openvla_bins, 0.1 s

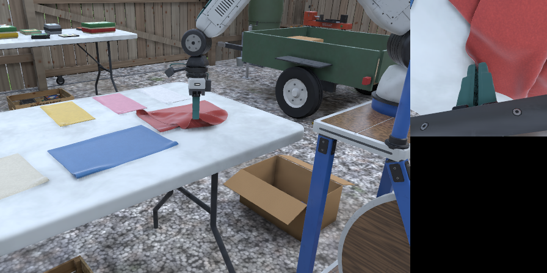R -30 -69 1100, -2 95 30, -7 -30 95, 2. Camera 1159, 2 -92 -40

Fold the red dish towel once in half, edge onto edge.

125 118 140 120 132 130 10
